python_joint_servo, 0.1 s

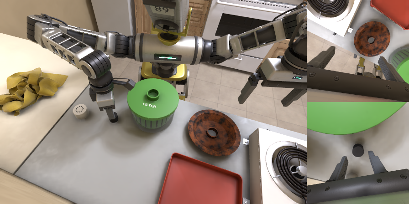R joints 137 49 -115 113 -59 90 130, 369 -203 929, 0 0 -100, 95 30 0, 53. L joints -29 141 57 80 -48 108 -146, 409 256 1079, 0 0 -100, 0 -100 0, 110. Torso joints 227. Base. Camera 697 -37 1415, -61 -2 -79, -6 100 2
right.servo_j([2.387, 0.857, -2.013, 1.971, -1.022, 1.578, 2.264])
right.gripper.move(0.053)
left.servo_j([-0.505, 2.463, 0.989, 1.402, -0.835, 1.880, -2.544])
left.gripper.move(0.110)
torso.move(0.227)
base.move(0.000, 0.000, 0.000)

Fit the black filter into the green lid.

right.servo_j([2.353, 0.870, -2.032, 2.013, -1.074, 1.528, 2.283])
right.gripper.move(0.050)
